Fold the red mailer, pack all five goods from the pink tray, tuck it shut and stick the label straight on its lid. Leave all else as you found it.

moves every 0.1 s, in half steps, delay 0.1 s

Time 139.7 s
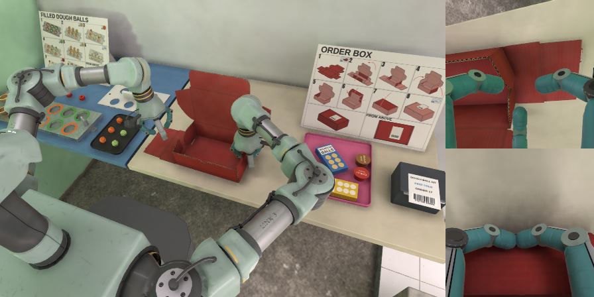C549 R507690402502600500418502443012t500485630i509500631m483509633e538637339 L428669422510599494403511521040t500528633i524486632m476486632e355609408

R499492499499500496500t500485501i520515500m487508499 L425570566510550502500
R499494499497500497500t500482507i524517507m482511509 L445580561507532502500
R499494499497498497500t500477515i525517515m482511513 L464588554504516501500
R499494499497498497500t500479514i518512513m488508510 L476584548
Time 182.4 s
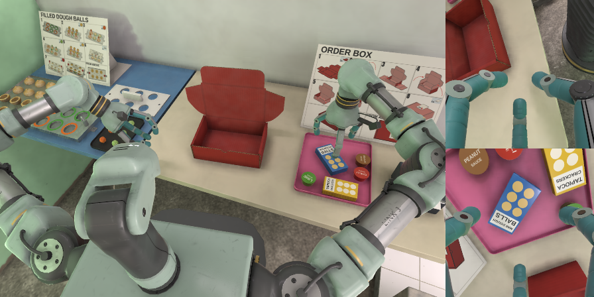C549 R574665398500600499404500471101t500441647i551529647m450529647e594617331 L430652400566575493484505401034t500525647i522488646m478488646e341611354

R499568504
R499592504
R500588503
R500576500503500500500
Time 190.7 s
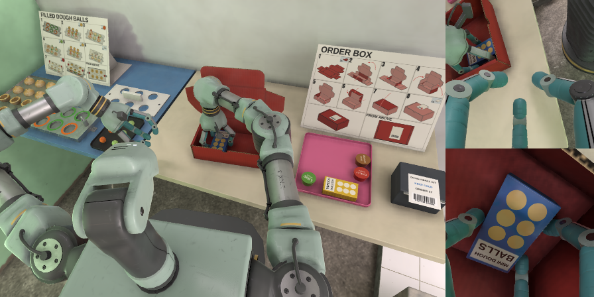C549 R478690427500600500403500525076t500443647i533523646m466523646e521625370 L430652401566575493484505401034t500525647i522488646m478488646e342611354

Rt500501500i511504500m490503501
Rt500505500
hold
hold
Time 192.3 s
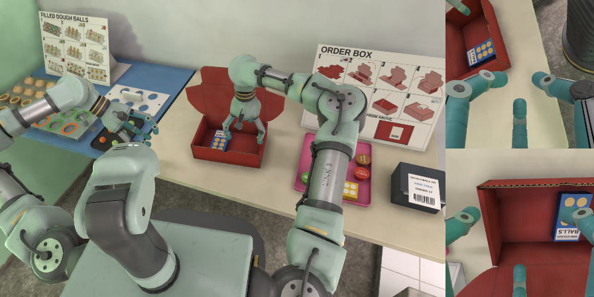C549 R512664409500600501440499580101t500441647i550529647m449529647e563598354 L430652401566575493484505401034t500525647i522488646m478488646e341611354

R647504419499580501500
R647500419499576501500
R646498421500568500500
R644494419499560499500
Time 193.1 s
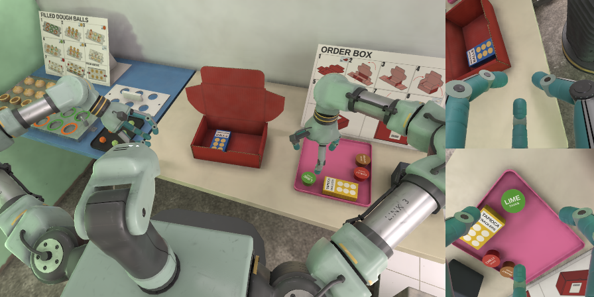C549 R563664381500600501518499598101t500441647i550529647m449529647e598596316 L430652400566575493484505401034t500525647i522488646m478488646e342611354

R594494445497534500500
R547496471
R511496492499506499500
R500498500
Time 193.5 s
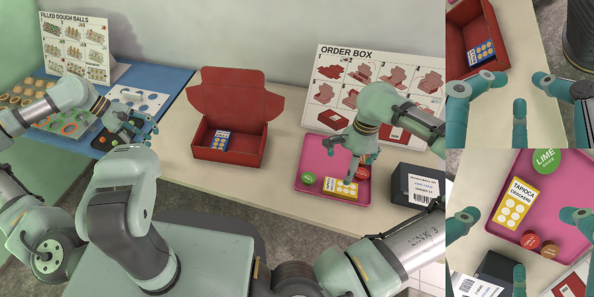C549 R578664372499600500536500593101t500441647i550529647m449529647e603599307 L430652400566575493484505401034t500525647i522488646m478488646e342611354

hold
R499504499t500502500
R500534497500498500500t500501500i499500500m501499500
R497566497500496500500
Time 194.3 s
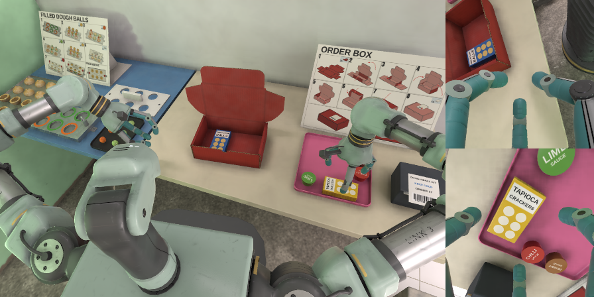C549 R578679373500600500535500594099t500442647i550529647m450528647e604607309 L430652401566575493484505401034t500525647i522488646m478488646e342611354

R500552497
R500538497
R499522499
hold
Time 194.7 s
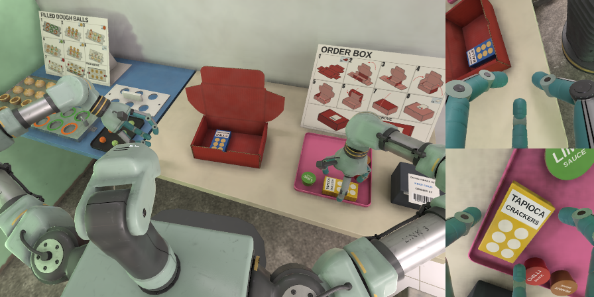C549 R578688373500600500535500594099t500442647i550529647m450528647e604610310 L430652400566575493484505401034t500525647i522488646m478488646e342611354

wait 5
R499498499
hold
hold
Rt500504500i496497500m504498500
hold
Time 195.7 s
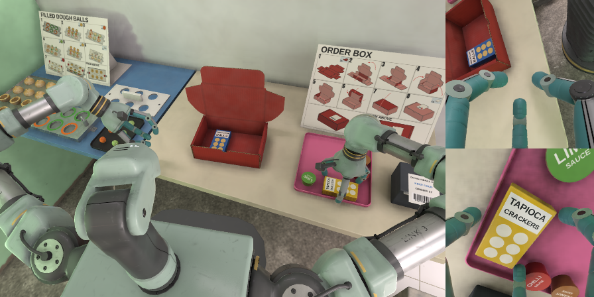C549 R577689373500600500535500594098t500443647i549529647m450528647e604611310 L430652400566575493484505401034t500525647i522488646m478488646e342611354

Ri496497500
Rt500502500i496497500m504498500
Ri496498500
Rt500502500i496498500m504498500
Rt500503500i496498500m504498500
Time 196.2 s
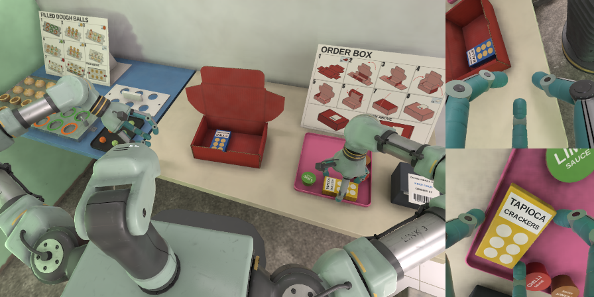C549 R577689373500600500535500594086t500447647i543525647m456525647e604611310 L430652400566575493484505401034t500525647i522488646m478488646e342611354

Rt500504500i496497500m504498500
Rt500504500i496497500m504498500
Rt500505500i496497500m504498500
Rt500505500i496498500m504497500
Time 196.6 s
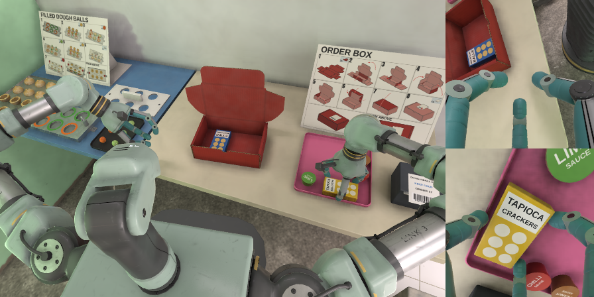C549 R577689373500600500535500594075t500452647i538522647m461523647e604611310 L430652400566575493484505401034t500525647i522488646m478488646e342611354

Rt500505500i495498500m505497500
Rt500500499i495498500
Ri501500500m505497500
Ri502500500m505497500
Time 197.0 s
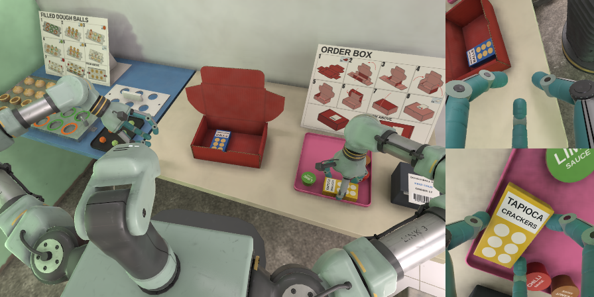C549 R577689373500600500535500594071t500452646i535521647m464521647e604611310 L430652400566575493484505401034t500525647i522488646m478488646e342611354

Rm505497499
Rm505496499
Rt500503500i497498499m503497499
Rt500508500i490494498m508494498
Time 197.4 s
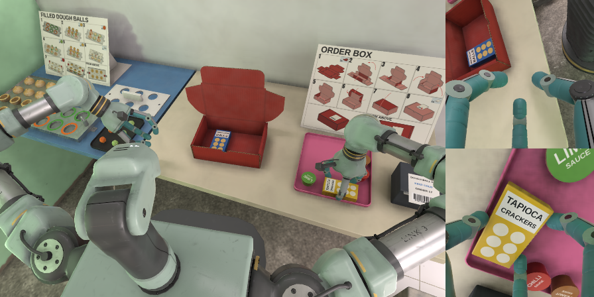C549 R577689373500600500535500594069t500452646i536521646m468519647e604611310 L430652400566575493484505401034t500525647i522488646m478488646e342611354

Rt500514499i485491497m513491496
Rt500515498i486491496m514490495
Rt500517497i490491497m512489496
Ri495491498m506489497
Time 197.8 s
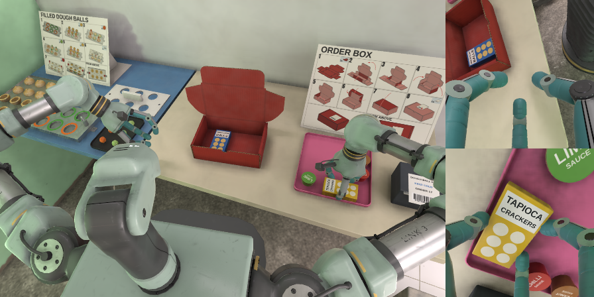C549 R577689373500600500535500594055t500453647i525518644m478518645e604611310 L430652400566575493484505401034t500525647i522488646m478488646e342611354

Rt500516497i499491499m502489498
Ri500490499m501488498
hold
R499478499m500487498
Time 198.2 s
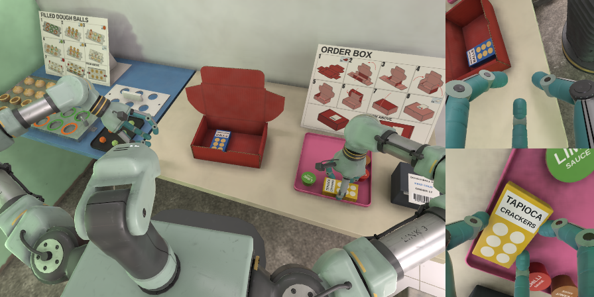C549 R577689373500600500535500594055t500453647i525517645m478517645e604611310 L430652400566575493484505401034t500525647i522488646m478488646e342611354

R499446499
R496410501500498500500i501490499m499487498
R490386504500496500500
R464392518500486500500
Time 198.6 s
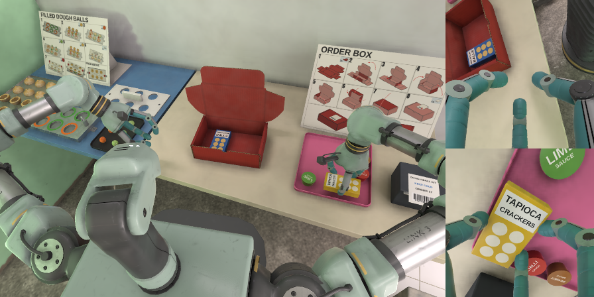C549 R577676373500600500534500594055t500452646i525517645m477516645e604605309 L430652400566575493484505401034t500525647i522488646m478488646e342611354

R424416540500472500500i502489499m499489499
R387450559499460499500
R364476572500452500500
R356492575500448500500
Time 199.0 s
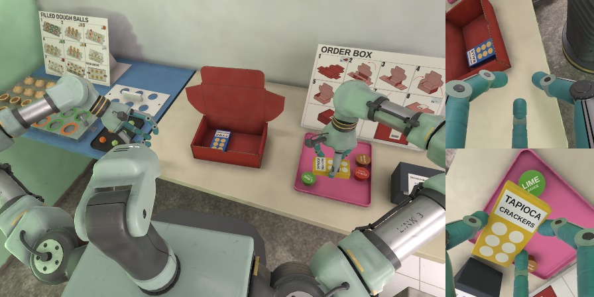C549 R557665384500600500511500599055t500452646i525516645m477516645e595597322 L430652401566575493484505401034t500525647i522488646m478488646e342611354

R354496576500444500500
R360496574500438500500
R370496572501430501500
R383496568501424501500
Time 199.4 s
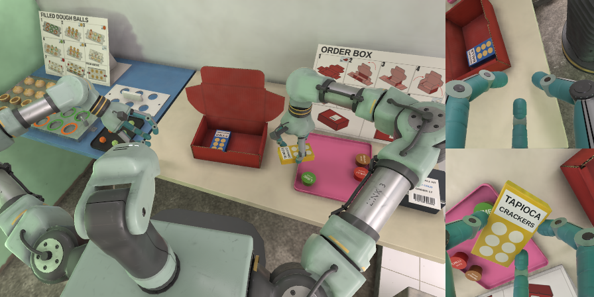C549 R536665396501600499478501598055t500452646i525516645m477516645e579596341 L430652401566575493484505401034t500525647i522488646m478488646e342611354

R394494566501422501500
R401494562501422501500
R405492560501422501500
R405494560501420501500
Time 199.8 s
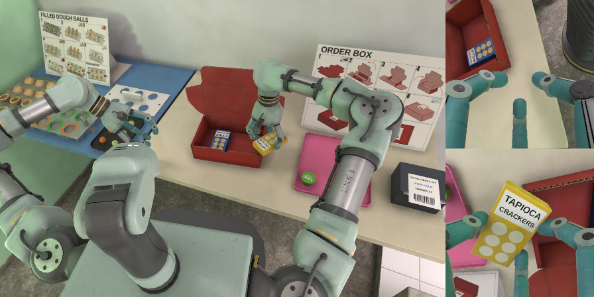C549 R518664408500600500436501577055t500452646i525516645m477516645e564601354 L430652401566575493484505401034t500525647i522488646m478488646e341611354

R405494560501420501500
R410508556500424500500
R417528552500430500500
R436556540501444501500
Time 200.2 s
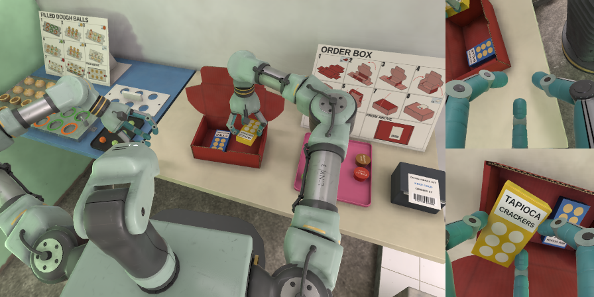C549 R502666419500600499408501540055t500452646i525516645m477516645e546608364 L430652401566575493484505401034t500525647i522488646m478488646e341611354

R461580523503464500500
R484590510
R497588500
R500574497501500501500
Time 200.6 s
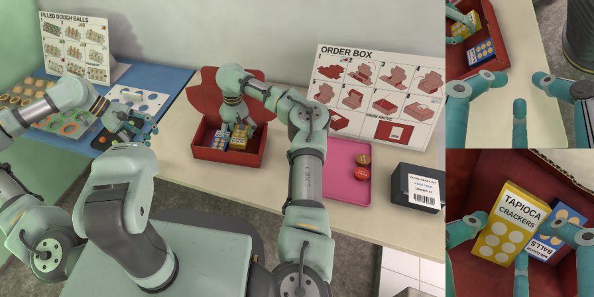C549 R497681422500600500403501525055t500452646i525516645m477516645e541619367 L430652401566575493484505401034t500525647i522488646m478488646e342611354

R501556496
R501534499
hold
hold
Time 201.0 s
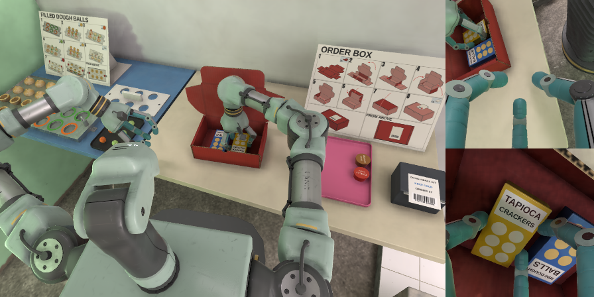C549 R497689422500600500403500525055t500452646i525516645m477516645e541625367 L430652401566575493484505401034t500525647i522488646m478488646e341611354

R501498496
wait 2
Rt500509499i500497500m501496499
Rt500501500i499500500m501500500
Rt500499500i501501500m498501500
Rt500497500i503501500m497500500
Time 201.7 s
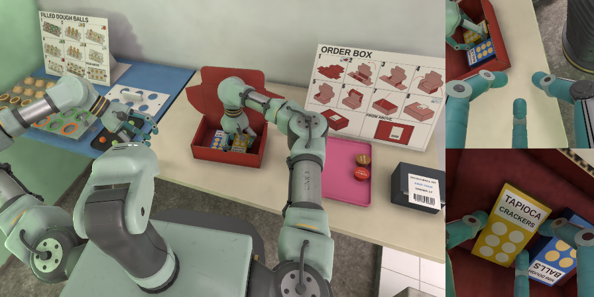C549 R497689422500600500403500525058t500450647i525518645m477518645e542625367 L430652401566575493484505401034t500525647i522488646m478488646e342611354

Rt500497500i505501500m495501500
Rt500493500i513505501m487505501
Rt500489500i518508501m479509501
Rt500493500
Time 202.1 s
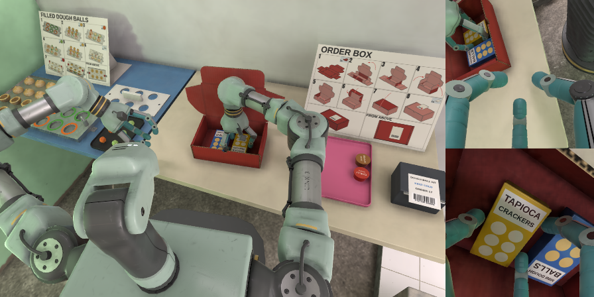C549 R497689422500600500403500525077t500443647i536522646m466521646e542625367 L430652401566575493484505401034t500525647i522488646m478488646e342611354

Rt500499500m487506500
Rt500505500i504502500m495503500
Rt500507500i502501500m498501500
hold
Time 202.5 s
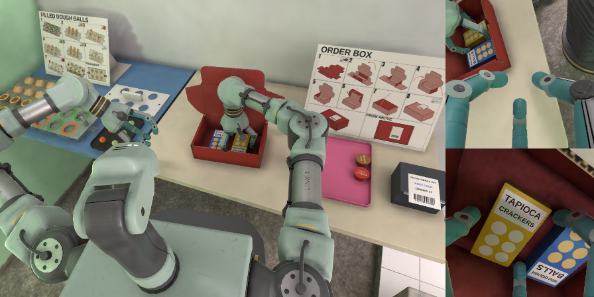C549 R497689422500600500403500525091t500445647i545526647m454526647e542625367 L430652401566575493484505401034t500525647i522488646m478488646e342611354

hold
hold
R500456497t500508500i493496500m507496500
R503416497t500511500i490494500m510494500
R509382495t500512500i490494500m510494500
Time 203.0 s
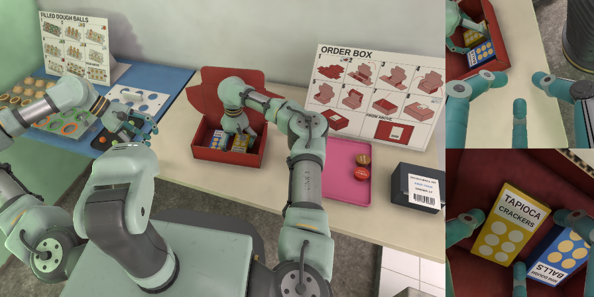C549 R497686422500600500403500525083t500450647i542524647m457525647e542621367 L430652401566575493484505401034t500525647i522488646m478488646e342611354

R522380485500502500500t500502500i497498500m503498500
R553402463500504500500t500506499i492495499m508495499e551430476
R590432441500508500500t500502500i498499500m502499500
R620466423500510500500t500507499i493496499m507496499
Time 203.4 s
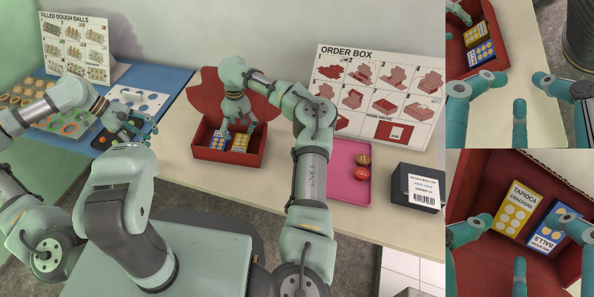C549 R502667419500600500404500527064t500459646i534519646m466520646e550608363 L429652401566575493484505401034t500525647i522488646m478488646e342610354

R633488414499512501500t500501500i501501500m500501500
R636502411497512500500
R636504408499512499500m498501501
R633504405499512499500
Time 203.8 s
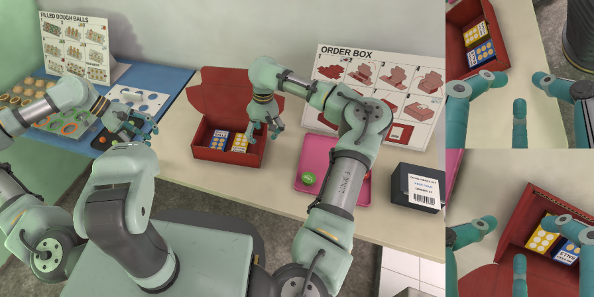C549 R524665405500600501406500533060t500461646i533519646m467519646e574606349 L430652400566575493484505401034t500525647i522488646m478488646e342611354

R632502401499510499500
R628498396499510501500
R618496398499510501500
R582496427
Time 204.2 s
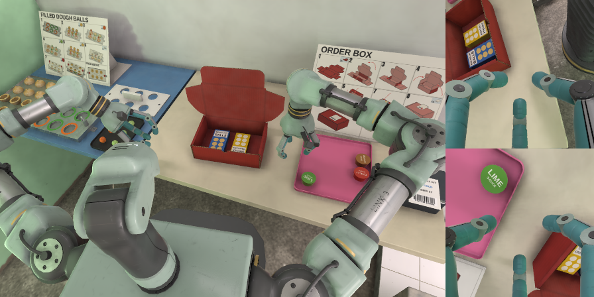C549 R547665387500600501408500539062t500461646i533519646m466519647e594607330 L430652400566575493484505401034t500525647i522488646m478488646e341611354

R540498461
hold
hold
hold
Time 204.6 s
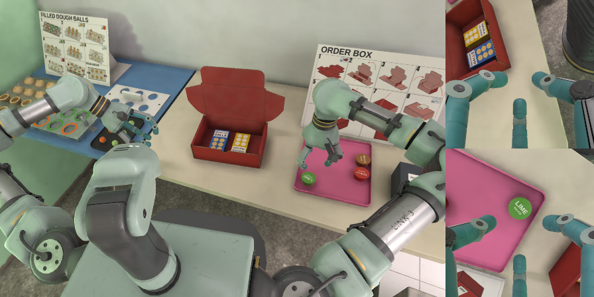C549 R554665380500600500409499541062t500461646i533519646m466519647e597608324 L430652400566575493484505401034t500525647i522488646m478488646e342611354

R499532499t500502501i499499501m502499500
R499566499t500503500i496498500m505497499
R499586499t500502500i499499500m501499499
R500582500
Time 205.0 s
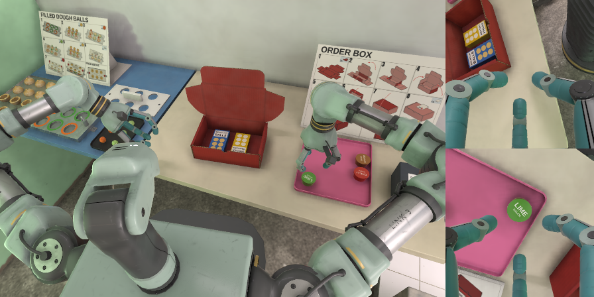C549 R554674381500600500409500541056t500463646i531518646m469518646e597613325 L430652400566575493484505401034t500525647i522488646m478488646e341611354

R500570500m499501500
R500560497
R500548497
R500536497
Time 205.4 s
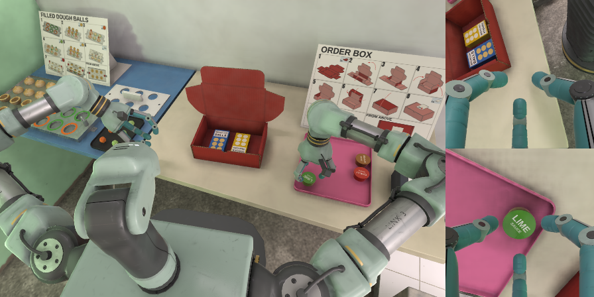C549 R554684381500600500409500541058t500463646i532518646m468518646e598620326 L430652401566575493484505401034t500525647i522488646m478488646e342611354

R500522497
hold
hold
hold
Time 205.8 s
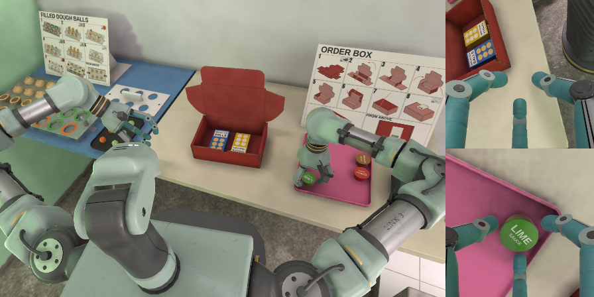C549 R554689381500600500409500541058t500463646i532518646m468519646e598622326 L430652400566575493484505401034t500525647i522488646m478488646e342611354

Rt500504500i497498500m503498500
Ri496498500m504498500
Rt500505500
Rt500505500i496498500m504498500
Ri496498500m503498500
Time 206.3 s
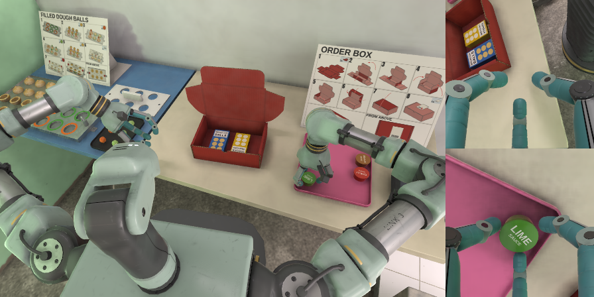C549 R554689381500600500409500541048t500469646i528516646m472516646e598622326 L430652400566575493484505401034t500525647i522488646m478488646e341611354

Rt500505500i496498500m503498500
Rt500505500i496498500m503498500
Rt500499500i501500500m503498500
Rt500501500i499499500m501499500
